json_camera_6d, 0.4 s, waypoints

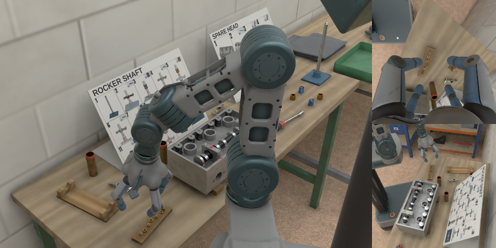R -115 189 1069, -14 72 68, -54 -63 55, 83, tips 0 -49 158, 54 0 158, 0 53 158, -53 0 158. Base. Camera 908, -1 -82 -57
{"arm": {"position": [-0.115, 0.189, 1.069], "rotation": [-0.827, 0.292, -0.480, -0.544, -0.632, 0.551], "gripper": 0.083, "thumb": [0.000, -0.049, 0.158], "index": [0.054, 0.000, 0.158], "middle": [0.000, 0.053, 0.158], "ring": [-0.053, 0.000, 0.158]}, "base": [0.000, 0.000, 0.000]}

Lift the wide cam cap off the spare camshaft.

{"arm": {"position": [-0.115, 0.186, 1.067], "rotation": [-0.825, 0.289, -0.485, -0.540, -0.653, 0.530], "gripper": 0.054, "thumb": [0.000, -0.036, 0.158], "index": [0.035, 0.000, 0.158], "middle": [0.000, 0.037, 0.158], "ring": [-0.037, 0.000, 0.158]}, "base": [0.000, 0.000, 0.000]}
